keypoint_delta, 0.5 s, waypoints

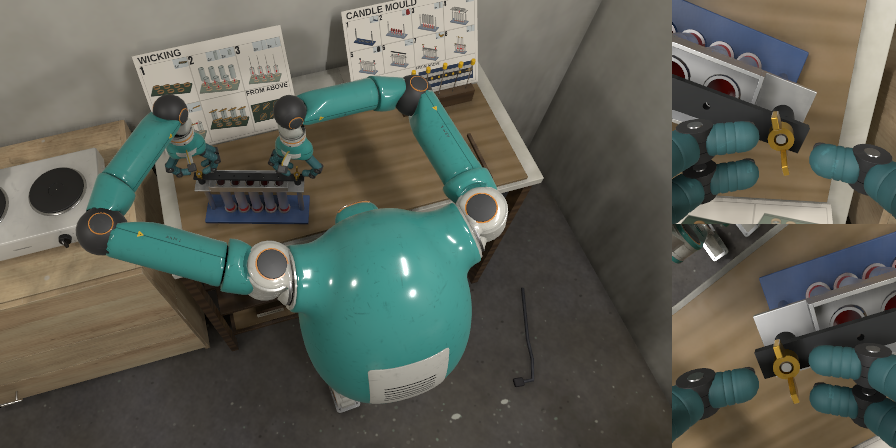R -118 1129 752, -2 100 0, -96 -1 28, 26, tips 0 -22 129, 12 21 131, -12 21 131. L -371 1126 758, 0 100 1, -95 0 -30, 26, tips 0 22 130, 12 -21 131, -12 -21 130. Base. Camera 2193, -2 88 47, 100 2 0

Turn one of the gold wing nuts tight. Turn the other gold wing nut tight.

R500510500503500511499500489t500500500i500500500m500501500 L501508500499500487497500513i500500500m500500500 B500500500
